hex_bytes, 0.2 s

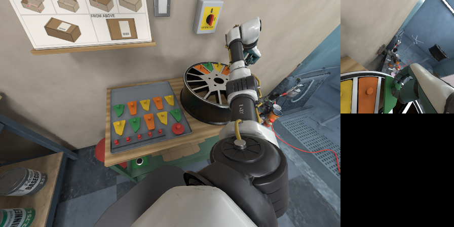R 457 354 651, -1 100 -1, 94 1 33, 9, tips 15 34 124, 24 58 125, 6 59 125, -10 40 62, -20 38 55. Base. Head -40 49. Camera 1371, 4 80 60, 100 -5 0

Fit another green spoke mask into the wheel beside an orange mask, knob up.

80180B89B7FE803812FFF800800800800800800800800800800800800800800800800800800800800
